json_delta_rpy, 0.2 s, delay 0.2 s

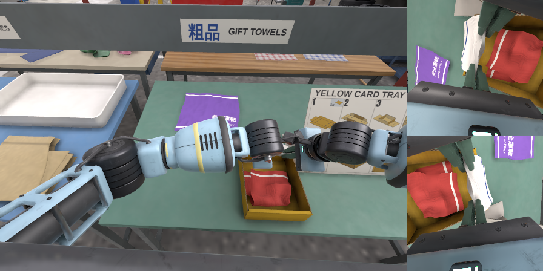R 498 -241 923, 48 20 -86, 87 0 49, 4. L 500 -159 922, 47 -23 -85, -88 -1 -48, 4. Base. Camera 143 4 1396, 66 3 -75, 5 -100 0

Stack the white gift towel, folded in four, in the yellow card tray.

{"right": {"position": {"x": -12.0, "y": -1.4, "z": -6.0}, "rotation": {"roll": -0.5, "pitch": 0.5, "yaw": 0.0}, "grip": 0.00}, "left": {"position": {"x": -10.9, "y": -0.5, "z": -5.1}, "rotation": {"roll": -0.1, "pitch": 0.6, "yaw": -0.5}, "grip": 0.00}}
